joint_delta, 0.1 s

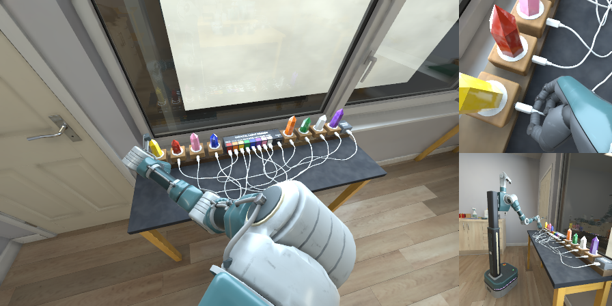R joints 31 7 -3 71 -14 -94 147, 634 -282 44, 62 1 -78, -62 -61 -50, 0, tips 18 38 105, 20 54 106, 6 43 70, -10 40 62, -21 39 56. Torso joints 774. Base. Head -58 48. Camera 93 -67 694, 36 -56 -74, -84 -54 0

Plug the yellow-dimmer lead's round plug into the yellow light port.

R508503501490500508497500t501507496i500492497m500500497r500500497l501500499 B500500500
